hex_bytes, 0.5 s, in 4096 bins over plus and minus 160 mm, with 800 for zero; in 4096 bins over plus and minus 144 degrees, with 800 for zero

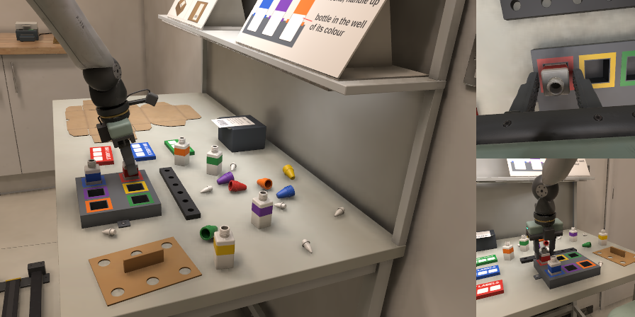R -233 405 889, 19 98 7, 38 0 -92, 43. Base. Camera 465, 2 39 92, 100 -5 0

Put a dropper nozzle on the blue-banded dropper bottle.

ACD9295C28028007F4B60800800800
